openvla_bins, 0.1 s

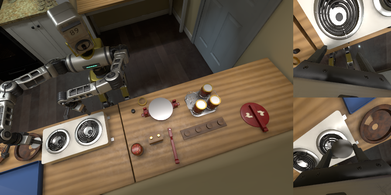R -709 288 875, 9 44 90, -100 3 9, 66. L -435 95 941, 9 44 89, -94 -25 22, 92. Base. Camera 1030, -9 -44 -89

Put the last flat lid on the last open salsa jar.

128 128 128 128 128 128 140 134 132 126 127 127 126 214 128 128 128
